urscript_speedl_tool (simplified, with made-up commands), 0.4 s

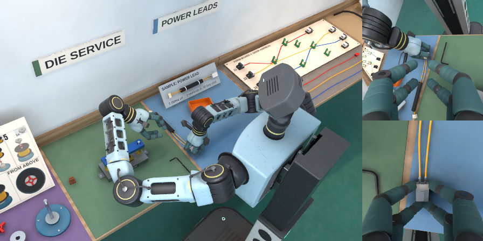R 175 1268 904, -1 100 1, 66 0 75, 16, tips 18 -16 130, 19 16 131, -19 7 130, -19 -4 130. L 17 1095 867, 77 63 9, -41 61 -67, 15, tips 18 15 131, 19 -16 131, -19 -15 131, -19 15 131. Base. Camera 1284, 7 76 64, 100 -9 0

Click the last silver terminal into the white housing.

right: speedl(in_tool([0.000, 0.000, 0.000, 0.00, 0.00, 0.00]), a=5)
right: rq_move(252)
right: set_thumb([0.000, 0.000, 0.000])
right: set_index([0.003, 0.000, 0.001])
right: set_middle([0.000, 0.000, 0.000])
right: set_ring([0.000, 0.000, 0.000])
left: speedl(in_tool([0.000, -0.001, 0.001, 0.00, 0.00, 0.00]), a=5)
left: rq_move(222)
left: set_thumb([0.000, 0.000, 0.000])
left: set_index([0.000, 0.000, 0.000])
left: set_middle([0.000, 0.000, 0.000])
left: set_ring([0.000, 0.000, 0.000])
set_base([0.000, 0.000, 0.000])
